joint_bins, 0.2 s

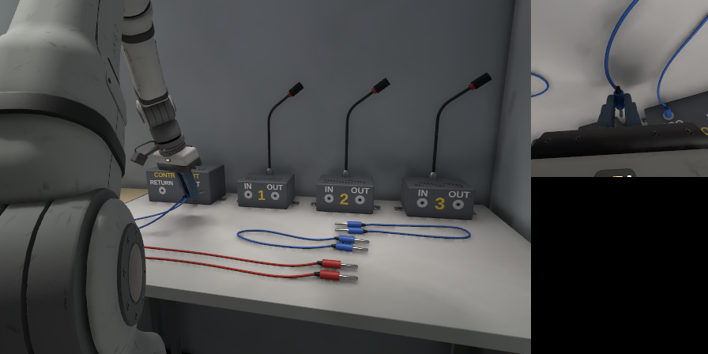R joints -12 32 98 -24 38 63, 663 68 80, 28 -20 -94, 56 83 -1, 14. Torso joints 393. Camera -120 -154 288, 98 4 -22, 3 -100 -3

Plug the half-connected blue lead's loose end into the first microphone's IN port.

149 124 138 144 109 69 0 128
